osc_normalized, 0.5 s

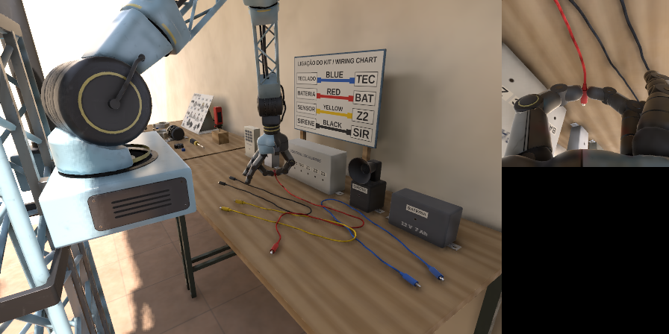R 597 337 51, 10 9 -99, -90 43 -5, 6, tips 0 -17 158, 30 107 170, 0 12 160, -30 114 166. Camera 78 -540 451, 41 85 -34, 89 -45 -5

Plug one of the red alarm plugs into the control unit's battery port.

[0.062, 0.150, 0.141, 0.279, -0.144, -0.644, 1.00, 0.000, 0.000, 0.000, 0.000, 0.034, -0.021, 0.000, 0.000, 0.000, 0.000, 0.000, 0.000]
